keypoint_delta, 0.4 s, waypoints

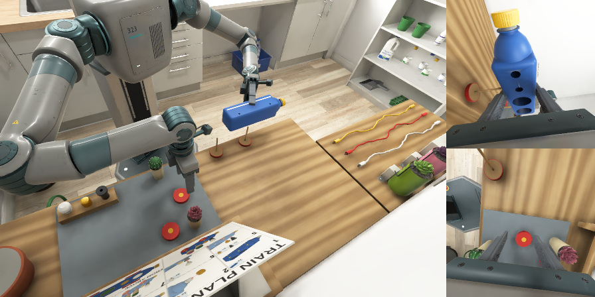R -80 648 390, 0 100 0, 48 0 -88, 72. L 148 574 672, -9 -1 -100, 1 -100 1, 69. Base. Camera 1506, 5 77 63, 100 -7 0

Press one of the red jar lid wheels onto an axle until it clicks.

R484528473500501500500500500 L426508462499511499498492500 B500500500
